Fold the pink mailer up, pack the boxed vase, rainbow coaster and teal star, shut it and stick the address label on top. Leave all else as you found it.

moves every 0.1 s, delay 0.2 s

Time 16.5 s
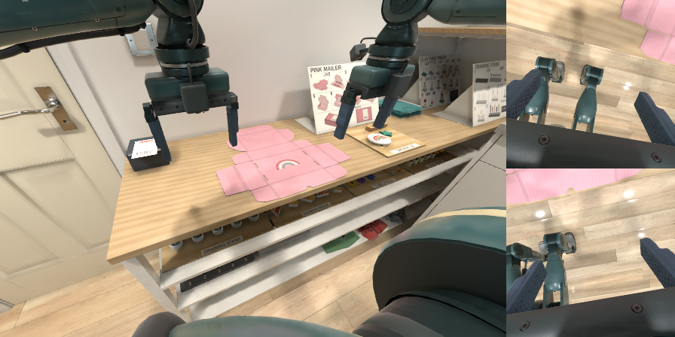C538 R560549345500600501591500541110e608498286 L477547322501600500591499542110e422504272 E476538

hold
R500498500 L500498500
R500493500e500494500 L500493500e500494500
R500487500e500486500 L500487500e500486500
R500481500e500480500 L500481500e500480500
R500476500e500478500 L500476500e500478500
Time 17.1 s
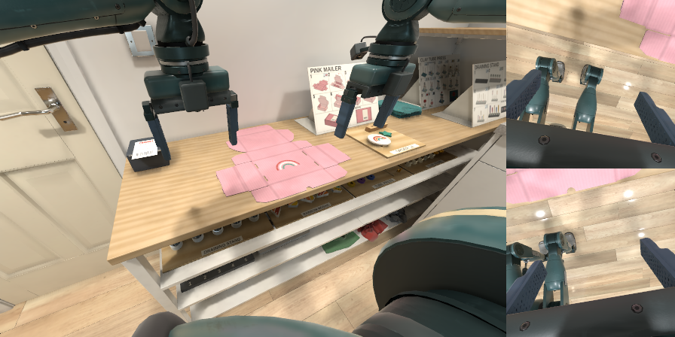C538 R560548345500600501591500541110e608498286 L477546322501600500591499542110e422504272 E476538

R500473500e499476499 L500473500e501476500
R500474500e499476499 L500474500e501476499
R500477500e500478500 L500477500e500478500
R500479500e500479500 L500479500e500479500
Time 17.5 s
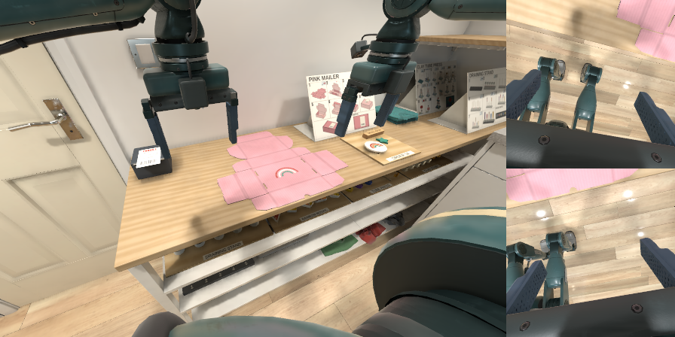C538 R560547345500600501591500541110e608497286 L477545322501600500591499542110e423503272 E476538

R500481500e500480500 L500481500e500480500
R500480500e500480500 L500480500e500480500
R500480500e500480500 L500480500e500480500
R500479500e500479500 L500479500e500479500
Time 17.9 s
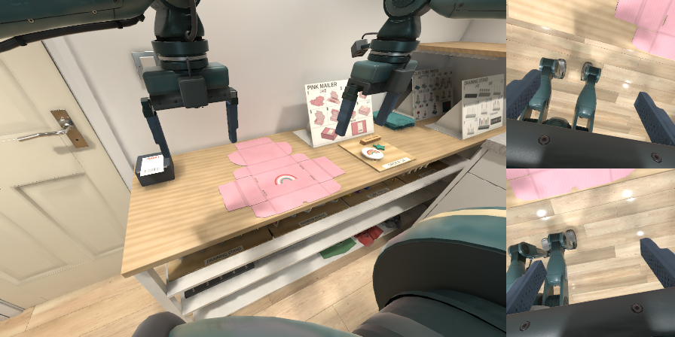C538 R560547345500600501591500541110e608497286 L477545322501600500591500542110e423503272 E476538

R500480500e500479500 L500480500e500479500
R500480500e500479500 L500480500e500479500
R500480500e500480500 L500480500e500479500
R500480500e500480500 L500480500e500480500
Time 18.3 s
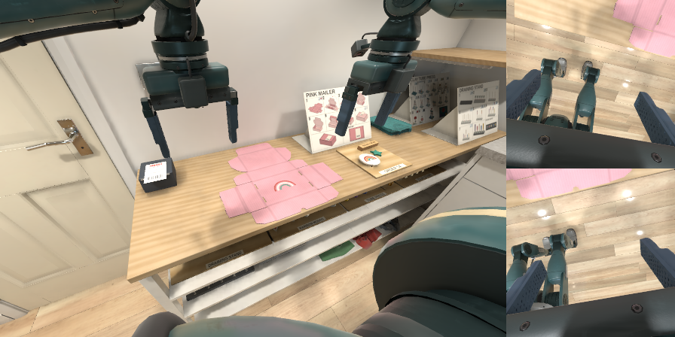C538 R560547345500600501591500541110e608497286 L477545322501600500591499542110e423503272 E476538

R500481500e501481501 L500481500e499481500
R500486500e502482501 L500486500e498482501
R500493500e501488501 L500493500e498488501
R500498500
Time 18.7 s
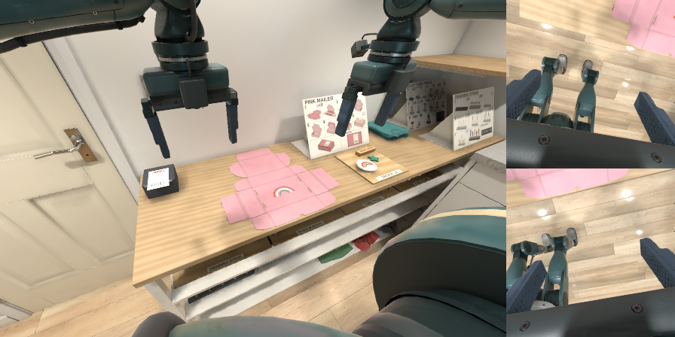C538 R560548345500600501591500541110e608498286 L477546322501600500591499542110e422503272 E476538

hold
hold
hold
hold
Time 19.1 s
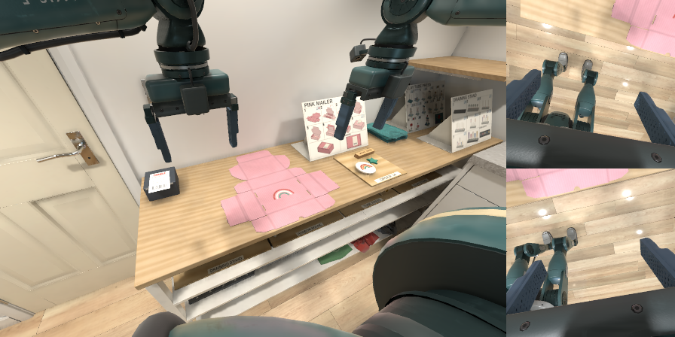C538 R560549345500600501591500541110e608498286 L477547322501600500591499542110e422504272 E476538

B500499500
B500497500
B501494500
B501491500
B502488499
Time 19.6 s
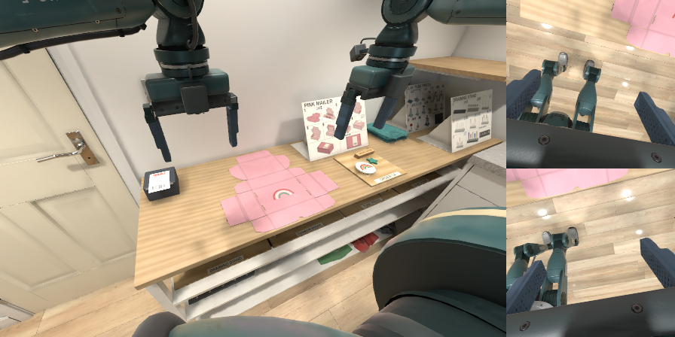C538 R560549345500600501591499541110e609498286 L477547322501600500591499542110e423504272 E476538

B502485499
B502482499
B502480500
B503477500
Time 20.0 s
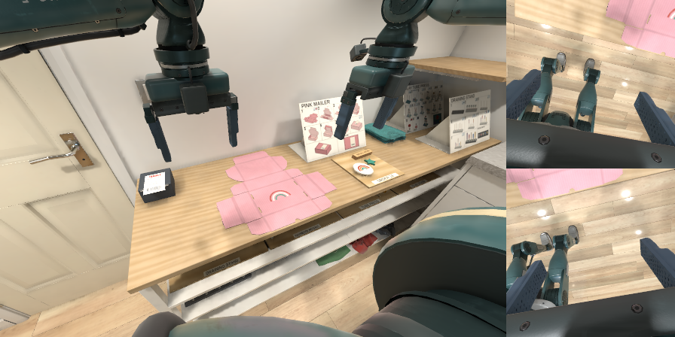C538 R560549345500600501591499541110e609498286 L477547322501600500591499542110e423504273 E476538

B503475499
B504472499
B504470499
B504468499
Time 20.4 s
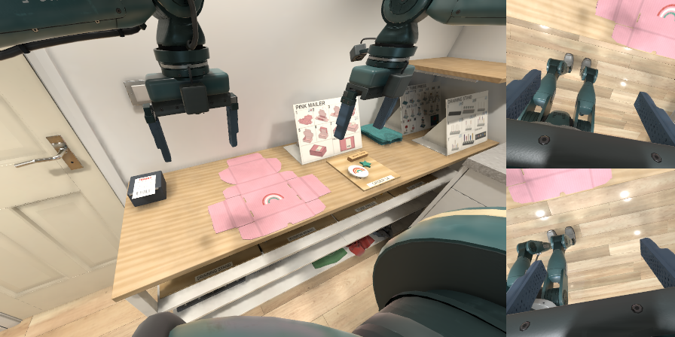C538 R560549345500600501591500541110e609498287 L477547322501600500591499542110e424504273 E476538

B504467499
B504465499
B505463499
B505462499
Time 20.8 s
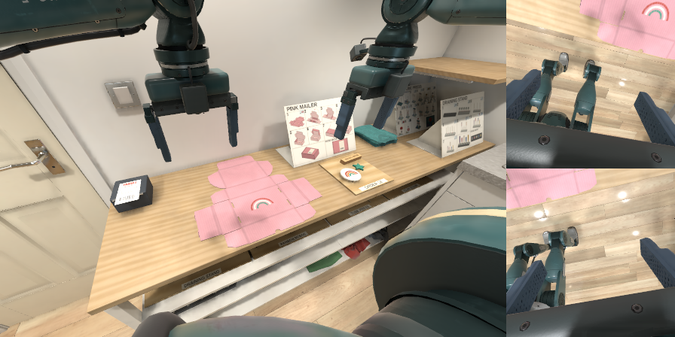C538 R560549345500600501591500541110e610498287 L477547322501600500591499542110e424504273 E476538

B505461499
B505460498
B505460498
B505459499
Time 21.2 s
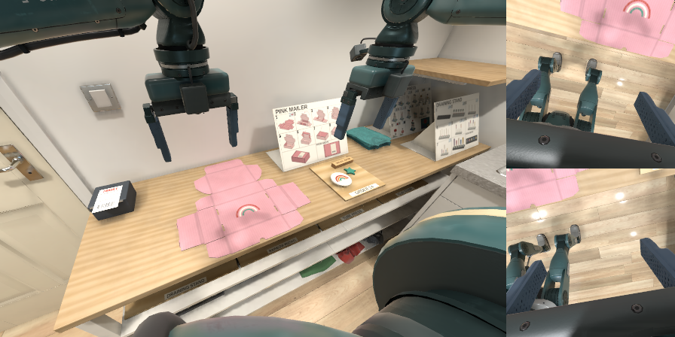C538 R560549345500600501591500541110e610498287 L477547322501600500591499542110e424504273 E476538

B505459499
B505459499
B505459499
B505459499
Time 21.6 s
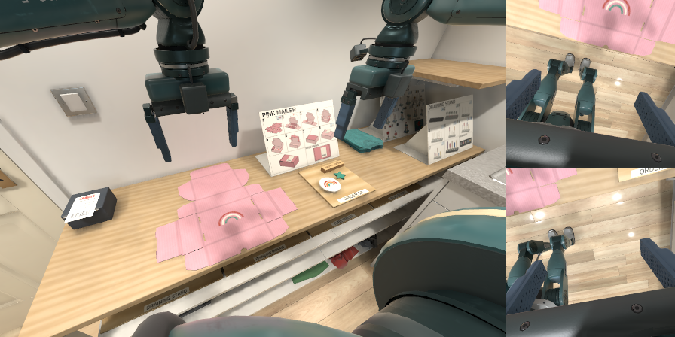C538 R560549345500600501591500541110e610498287 L477547322501600500591499542110e424504273 E476538

B505461498
B505462498
B504463499
B504464499
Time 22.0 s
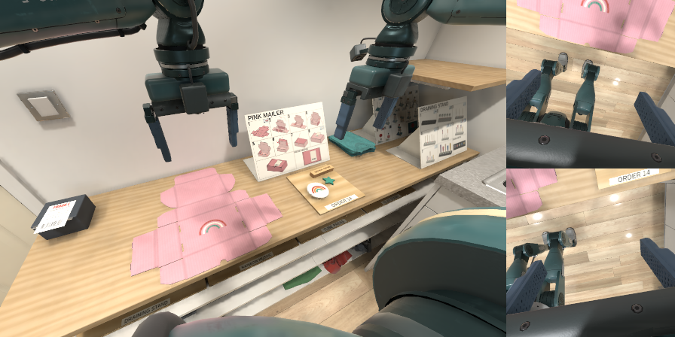C538 R560549345500600500591500541110e610498287 L477547322501600500591500542110e424504273 E476538

B504467499
B504468499
B504470499
B504471499
